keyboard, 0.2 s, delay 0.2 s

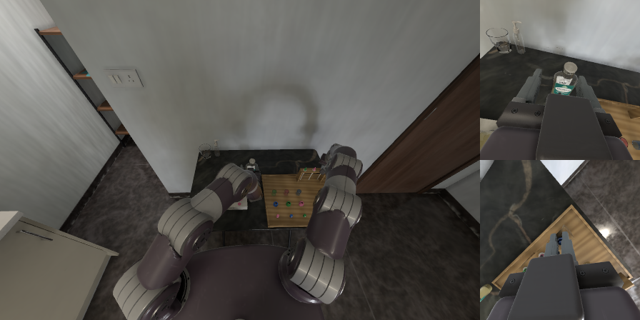R 505 755 597, 18 94 30, 85 0 -53, 11. L 48 706 561, -6 35 93, 100 -1 6, 70. Base. Head -6 49. Camera 892, 0 75 66, 100 0 0

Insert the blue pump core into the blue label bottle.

R> r20 x11 L> a35 s25 i2 e4 x20
